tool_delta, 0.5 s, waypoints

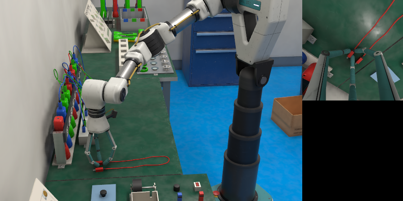R -187 851 1166, 1 100 0, 33 0 -94, 16, tips 0 -14 199, 12 7 200, -13 7 199. Base. Camera 863, 0 45 89, 100 0 0

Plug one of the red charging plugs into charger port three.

R500500501500500500493t500521491i473484487m527485488 B500500500
